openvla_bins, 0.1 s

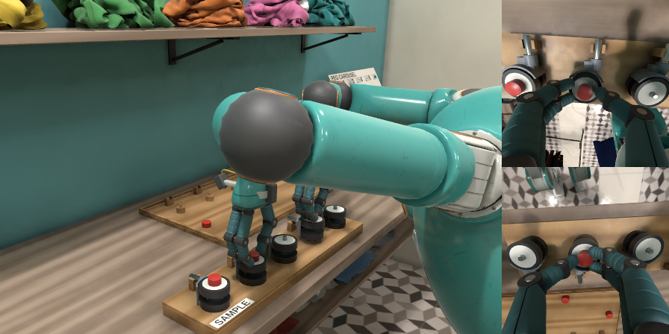R 129 93 971, -2 96 27, -62 20 -76, 13, tips 0 -18 144, 12 12 145, -12 12 146. L 4 149 824, -2 96 27, 61 -20 76, 28, tips 0 22 146, 12 -23 148, -12 -23 147. Base. Camera 468, 1 -95 -30

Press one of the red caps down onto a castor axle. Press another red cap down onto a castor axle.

128 127 128 128 128 128 0 128 128 128 128 128 128 128 128 128 128 128 128 128 128 128 27 128 128 128 128 128 128 128 128 128 128 128 128
